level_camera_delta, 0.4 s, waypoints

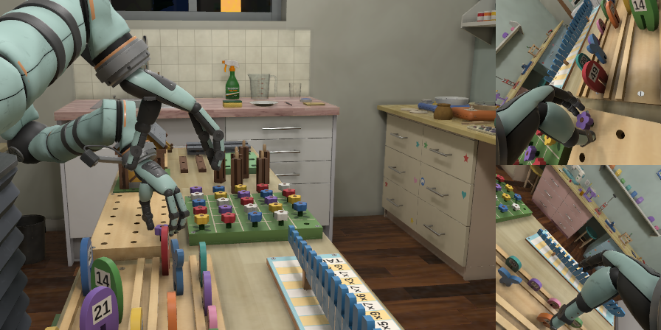R -90 136 624, 0 100 0, 99 0 15, 81, tips 13 -10 103, 18 89 104, 3 90 105. L -151 308 875, 0 100 0, -88 0 47, 36, tips 12 -15 105, 20 -64 105, 6 -64 105. Base. Camera 334, 0 22 98, 100 0 0

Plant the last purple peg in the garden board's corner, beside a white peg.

R500500500 L501501500500500500470t501489500i500512500m500512500 B500500500
